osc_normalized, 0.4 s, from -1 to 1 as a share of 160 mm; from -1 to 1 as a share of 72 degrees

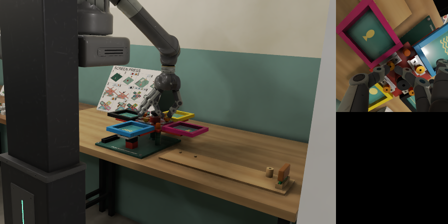R 535 50 939, 0 0 -100, -78 63 0, 10, tips 0 -17 174, 30 116 164, 0 16 177, -30 114 166. Base. Camera -595 -774 1267, 79 57 -22, 59 -80 5

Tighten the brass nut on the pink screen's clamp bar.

[-0.001, -0.002, -0.001, -0.001, -0.001, 0.062, 0.62, 0.000, -0.029, 0.002, 0.000, 0.023, -0.020, 0.000, 0.006, -0.001, 0.000, 0.024, -0.019, 0.000, 0.000, 0.000]
